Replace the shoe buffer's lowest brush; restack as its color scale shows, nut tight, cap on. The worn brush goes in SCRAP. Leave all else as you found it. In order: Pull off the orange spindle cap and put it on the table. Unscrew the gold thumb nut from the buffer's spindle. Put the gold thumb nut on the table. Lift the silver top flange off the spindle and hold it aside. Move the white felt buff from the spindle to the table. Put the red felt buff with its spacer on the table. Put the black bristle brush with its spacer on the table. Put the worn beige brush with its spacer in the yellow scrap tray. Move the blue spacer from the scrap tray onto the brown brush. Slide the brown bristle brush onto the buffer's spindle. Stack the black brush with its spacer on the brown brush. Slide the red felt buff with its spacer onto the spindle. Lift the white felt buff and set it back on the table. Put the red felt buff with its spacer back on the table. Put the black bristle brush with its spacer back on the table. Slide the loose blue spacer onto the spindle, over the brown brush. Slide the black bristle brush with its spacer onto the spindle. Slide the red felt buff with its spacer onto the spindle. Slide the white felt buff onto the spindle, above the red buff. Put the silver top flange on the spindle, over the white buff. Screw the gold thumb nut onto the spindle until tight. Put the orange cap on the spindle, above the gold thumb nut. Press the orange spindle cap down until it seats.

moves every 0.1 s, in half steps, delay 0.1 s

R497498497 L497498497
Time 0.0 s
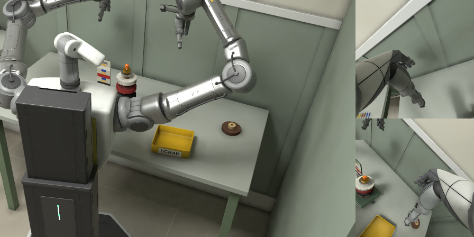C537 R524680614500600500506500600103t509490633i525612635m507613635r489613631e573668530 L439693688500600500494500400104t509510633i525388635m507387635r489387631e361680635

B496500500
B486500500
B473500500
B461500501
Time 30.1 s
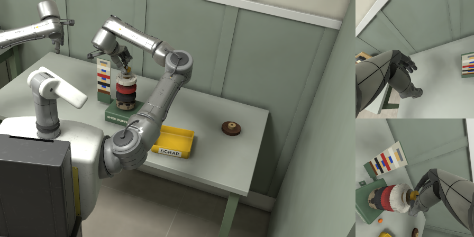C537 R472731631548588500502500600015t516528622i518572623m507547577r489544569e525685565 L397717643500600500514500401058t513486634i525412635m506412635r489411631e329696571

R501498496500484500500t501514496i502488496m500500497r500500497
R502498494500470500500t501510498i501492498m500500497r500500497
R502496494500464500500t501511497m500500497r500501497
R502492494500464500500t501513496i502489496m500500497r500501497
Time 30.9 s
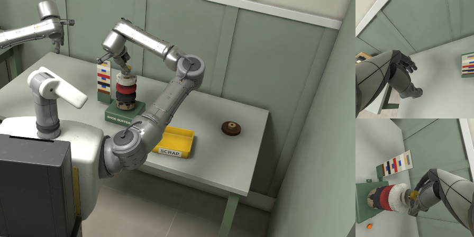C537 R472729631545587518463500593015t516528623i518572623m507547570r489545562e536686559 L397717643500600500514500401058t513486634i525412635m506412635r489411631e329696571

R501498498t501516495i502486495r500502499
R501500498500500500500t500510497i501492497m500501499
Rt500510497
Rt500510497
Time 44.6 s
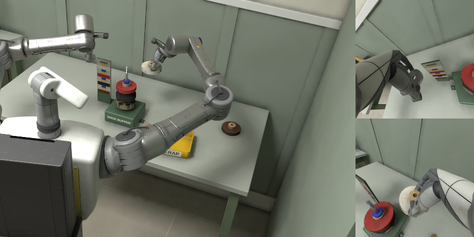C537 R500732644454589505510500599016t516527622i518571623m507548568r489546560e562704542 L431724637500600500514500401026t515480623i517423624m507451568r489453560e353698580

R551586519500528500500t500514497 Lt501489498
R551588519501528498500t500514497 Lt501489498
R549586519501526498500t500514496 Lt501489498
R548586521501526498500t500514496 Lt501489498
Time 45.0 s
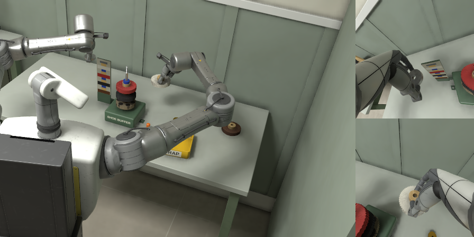C537 R512752649456589514530500595016t516527622i518571623m507548568r489546560e564709539 L431724637500600500514500401026t515480623i517423624m507451568r489453560e353698580

R550586521502526499500t500514496 Lt501489498
R548586521502526499500t500514496 Lt501489498
R547588518501524498500t500514496 Lt501489498
R533588514500518500500t500514496 Lt501489498
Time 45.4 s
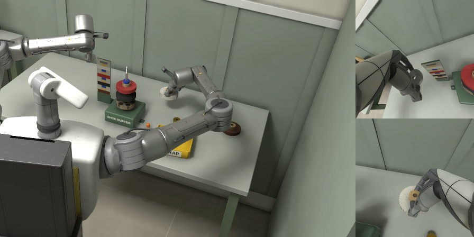C537 R523772655460589522548500588016t516527622i518571623m507548568r489546560e564716540 L431724637500600500514500401026t515480623i517423624m507451568r489453560e353698580

R520586508500512500500t500514496 Lt501489497
R508564502501506498500t500514496 Lt501489497
R501540498t500514496 Lt501489498
R497518497t500514496 Lt501489498
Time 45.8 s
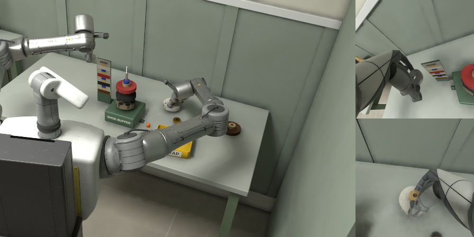C537 R528789657461589525554500584016t516527622i518571623m507548568r489546560e562724542 L431724638500600500514500401026t515480622i517423624m507451568r489453560e353698580

Rt500514496
Rt500514496
Rt500514496
Rt500514496
Rt500514496
R499498498t500507499i501493498
Rt500500501i500499500
Rt500499500i500501500
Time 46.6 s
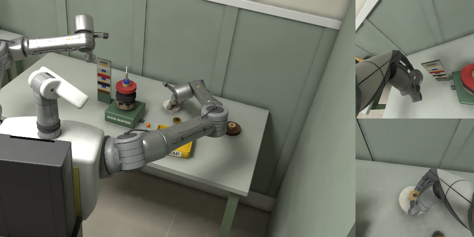C537 R528790657462589525554500584016t516527622i518571623m507548568r489546560e562725542 L431724637500600500514500401026t515480622i517423624m507451568r489453560e353698580

R497498497
Rt500500499i500501499
Rt500499499 Lt501489498
R499486498t499495500i499505500m500500501r500500501 Lt501489498
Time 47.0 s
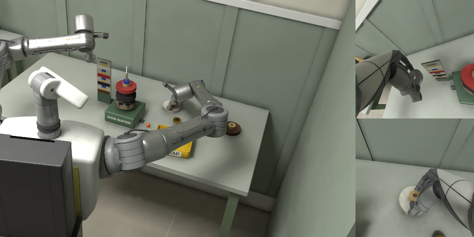C537 R528791657462589525554500584020t516525622i517574623m507548568r489546560e562725542 L431724637500600500514500401026t515480622i517423624m507451568r489453560e353698580

R499468498t499492501i499509500m500499506r500498505 Lt501489498
R486448492500496500500t499494501i499508500r500499506 Lt501489498
R467436478500486500500t500498500i500504500m500500506r500499506 Lt501489498
R452428467500478500500t500501500m500500506r500499506 Lt501489498
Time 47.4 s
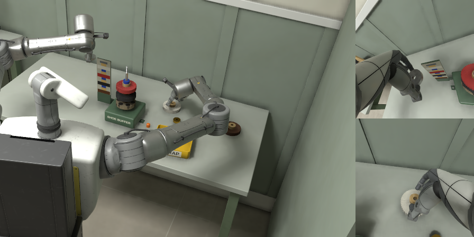C537 R526783655461589524552500585030t514518622i516582623m507547573r489545565e563722542 L431724637500600500514500401026t515480622i517423624m507451568r489453560e353698580

R441430461500474500500m500500506 Lt501489498
R435434458500472500500r500499503 Lt501489498
R434434457499470502500 Lt501489498
R435432458498470501500r500500501 Lt501489498
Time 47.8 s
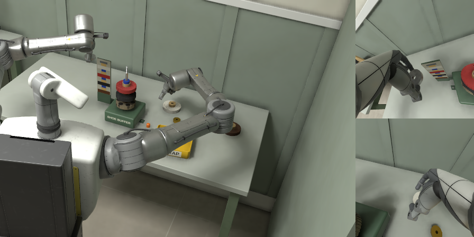C537 R513769647458589517535499594029t515520622i517582623m507547579r489543571e566716538 L431724637500600500514500401026t515480622i517423624m507451568r489453560e353698580

R434434457498470501500 Lt501489498
R434434457500470500500 Lt501489498
R434434457500470500500 Lt501489498
R429442460499472502500e490484512 Lt501489498
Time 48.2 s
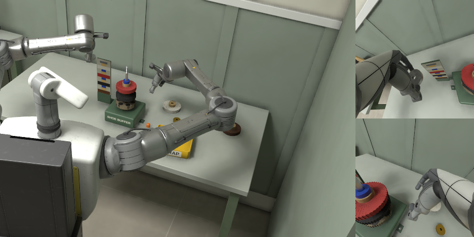C537 R499755638455589507513499599029t515520622i517582623m507547580r489544571e567711536 L431724637500600500514500401026t515480622i517423624m507451568r489453560e353698580

R419454463499476502500 Lt501489498
R412474474498482499500 Lt501489498
R410498486 Lt501489498
R425514492 Lt501489498
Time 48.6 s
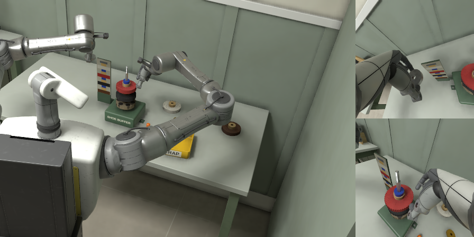C537 R482747631455589499498500600029t515520622i517582623m507547580r489544571e564708540 L431724637500600500514500401026t515480622i517423624m507451568r489453560e353698580

R447514497 Lt501489498
R470508497 Lt501489498
Lt501489498
R497498497 Lt501489498
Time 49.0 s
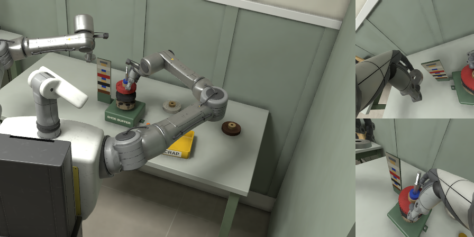C537 R472750631455589499498500600029t515520622i517582623m507547580r489544571e559708546 L431724637500600500514500401026t515480622i517423624m507451568r489453560e354698580

Lt501489498
Lt501489498
Rt500502500i500497500 Lt501489498
R497496497t501504500i500495500 Lt501489498
Lt501489498
R497498497i500495500 Lt501489498
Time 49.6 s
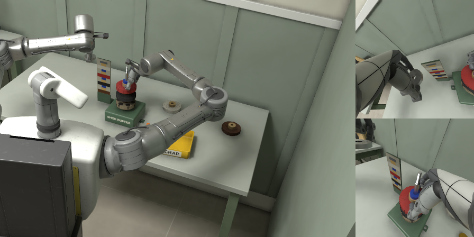C537 R472750631455589499498500600024t515522622i517579623m507547580r489544571e559708546 L431724637500600500514500401026t515480622i517423624m507451568r489453560e353698580

Rt501504500i501495500 Lt501489498
R499500498t501504500i501495500 Lt501489498
Rt501504500i501495500 Lt501489498
Rt501505500i500501500 Lt501489498
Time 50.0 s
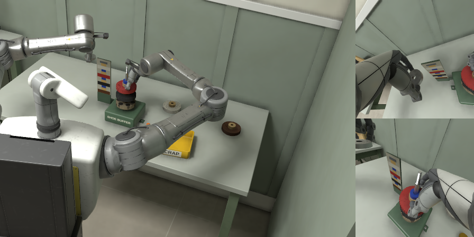C537 R472750631455589499498500600018t516526622i518574624m507547580r489544571e559708546 L431724637500600500514500401026t515480622i517423624m507451568r489453560e353698580

Rt500502499i500498499 Lt501489498
Rt501507498i501492497m500500498r500500498 Lt501489498
Rt501511497i502486495m500500496r500500497 Lt501489498
Rt501513497i502486495r500500497 Lt501489498
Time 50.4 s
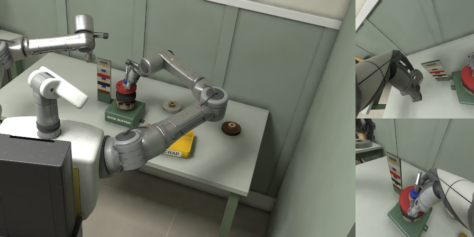C537 R472750631455589499498500600016t516528622i518573623m507547579r489544570e559708546 L431724637500600500514500401026t515480622i517423624m507451568r489453560e353698580

Rt501513496i502486495m500500497r500500497 Lt501489498
Rt501513496m500500497r500500497 Lt501489498
R497484497t501513496m500500497r500500497 Lt501489498
R497464497t500513497m500500497r500500497 Lt501489498
R499436498t500513497m500500497r500501497 Lt501489498
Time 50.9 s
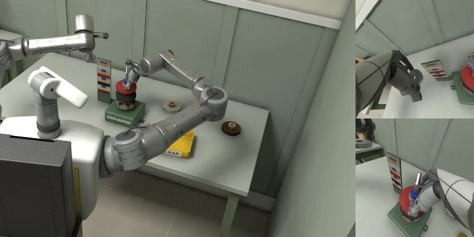C537 R472749631455589499498500600015t516529622i518572623m507548574r489544566e559708546 L431724638500600500514500401026t515480622i517423624m507451568r489453560e353698580

R499410498t500513497m500500497r500501497 Lt501489498
R499392498t500513496m500500497r500501497 Lt501489498
R499390498t500513496m500501497r500501498 Lt501489498
R499406498t500513496 Lt501489498
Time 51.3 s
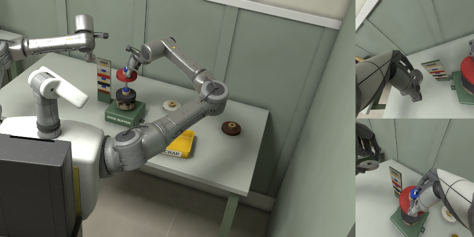C537 R472731631455589499498500600015t516528622i518572623m507548570r489545562e558701546 L431724637500600500514500401026t515480622i517423624m507451568r489453560e353698580

R500430500t500513497r500502499 Lt501489498
R511460512t500513497e490486505 Lt501489498
R529488534t500513497e494504507 Lt501489498
R547510554t500513496e492520514 Lt501489498
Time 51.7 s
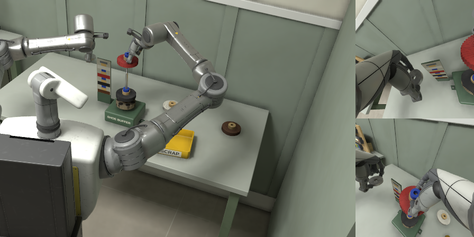C537 R473716632455589499498500600016t516528622i518572623m507549568r489547560e555694547 L431724637500600500514500401026t515480622i517423624m507451568r489453560e354698580

R560524566502502501500t500513496 Lt501489498
R558544565502508501500t500513496 Lt501489498
R547566554500514500500t500513497 Lt501489498
R534586539500518500500t500513497 Lt501489498
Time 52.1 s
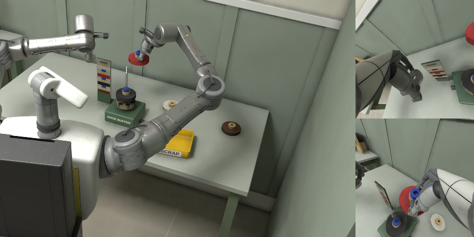C537 R485722646454589500500500600016t516528622i518572623m507549568r489547560e554699549 L431724638500600500514500401026t515480622i517423624m507451568r489453560e353698580

R525596526502522501500t500513497 Lt501489498
R521600521502522501500t500513496 Lt501489498
R519602520502522501500t500513496 Lt501489498
R517602520502524499500t500513496 Lt501489498
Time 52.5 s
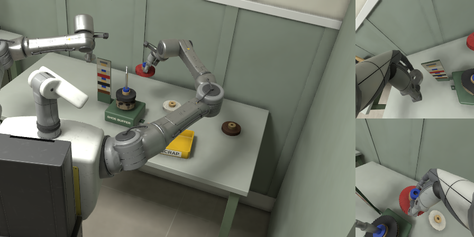C537 R492742653454589506514501599016t516528622i518572623m507549568r489547560e555708550 L431724637500600500514500401026t515480622i517423624m507451568r489453560e353698580

R517602520502524499500t500513497 Lt501489498
R516600522500522500500t500513497 Lt501489498
R519602520500522500500t500513497 Lt501489498
R516600517502520501500t500513496 Lt501489498
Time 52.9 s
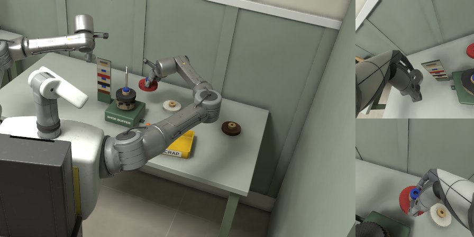C537 R497765659455588514531501595016t516528622i518572623m507549568r489547560e554716551 L431724637500600500514500401026t515480622i517423624m507451568r489453560e353698580

R509598511502514501500t500513496 Lt501489498
R505580506501508498500t500513496 Lt501489498
R500556500t500513497 Lt501489498
R497530497t500513497 Lt501489498
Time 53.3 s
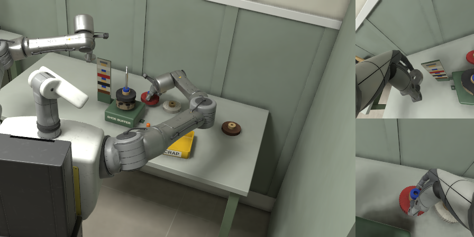C537 R500786662457588519541501591016t516528622i518572623m507549568r489547560e551725553 L431724638500600500514500401026t515480622i517423624m507451568r489453560e353698580

Rt500513497 Lt501489498
Rt500513496 Lt501489498
Rt500513496 Lt501489498
Rt500513496 Lt501489498
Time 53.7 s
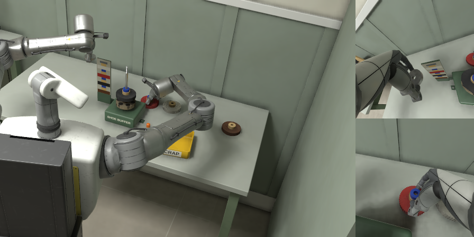C537 R500791662457588519541500591016t516528622i518572623m507549568r489547560e550727553 L431724637500600500514500401026t515480622i517423624m507451568r489453560e353698580

R497498497t500507499i501493498 Lt501489498
R497500497t500500501i500499500 Lt501489498
Rt500499500i500501500 Lt501489498
Lt501489498
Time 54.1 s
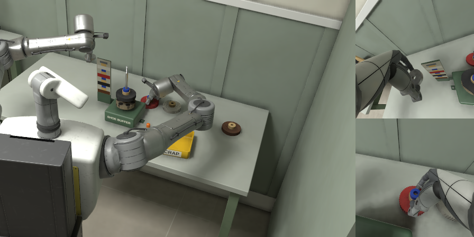C537 R499791662458588519541500591017t516527622i518573624m507549568r489547560e550727554 L431724637500600500514500401026t515480622i517423624m507451568r489453560e353698580

Rt500499500i500501500 Lt501489498
Rt500499500 Lt501489498
R499486498t499495500i499505500m500500501 Lt501489498
R499464498t499491500i499509500m500499506r500498505 Lt501489498
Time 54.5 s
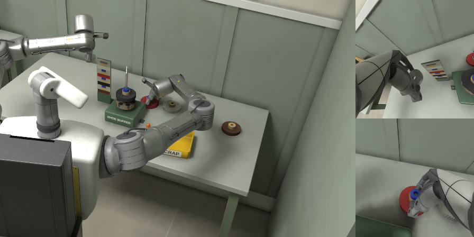C537 R499791662458589519541500591019t516526622i517574624m507549568r489547560e550727554 L431724637500600500514500401026t515480622i517423624m507451568r489453560e353698580

R497438491500498500500t499494500i499507500m500498508 Lt501489498
R492414479500492500500m500498508r500499506 Lt501489498
R485410458500482500500m500500506r500499506e524454482 Lt501489498
R478424433500472500500r500499505e537466467 Lt501489498e504500501
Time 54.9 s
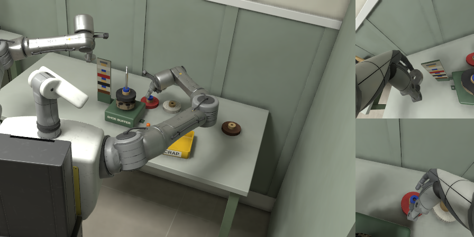C537 R499776659457588518537500593029t515519622i516582624m507546577r489545566e553721552 L431724637500600500514500401026t515480622i517423624m507451568r489453560e353698580

R472434419500466500500m499501503r500499504 Lt501489498
R470440414500462500500r500499502 Lt501489498
R463448416499464502500m500500501 Lt501489498
R455454422498466501500 Lt501489498
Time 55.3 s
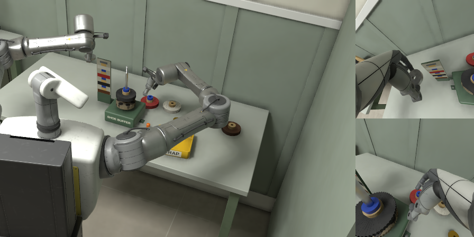C537 R493763642454589507513499599029t515519622i516582624m506547580r489544571e562714543 L431724637500600500514500401026t515480622i517423624m507451568r489453560e353697580

R439472440498474501500 Lt501489498
R418496467499486502500 Lt501489498
R417510485500494500500 Lt501489498
R437514494 Lt501489498
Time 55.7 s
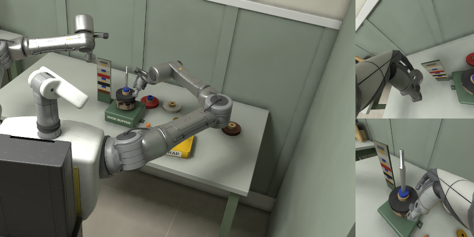C537 R478759631453588500498499600029t515519622i516582624m507547580r489543571e563712541 L431724637500600500514500401026t515480622i517423624m507451568r489453560e353698580

R464510495 Lt501489498
R485502495 Lt501489498
Lt501489498
Lt501489498
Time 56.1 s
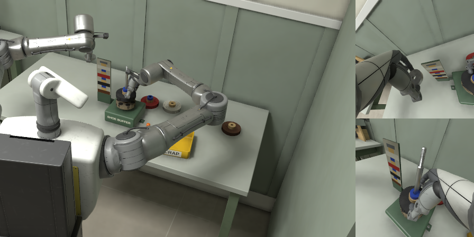C537 R472761631454589499498499600029t515519622i516582624m507547580r489543571e559713546 L431724637500600500514500401026t515480622i517423624m507451568r489453560e353697580

Rt500501500 Lt501489498
Lt501489498
Lt501489498
Ri500498500 Lt501489498
R498498499t501504500i501495500 Lt501489498
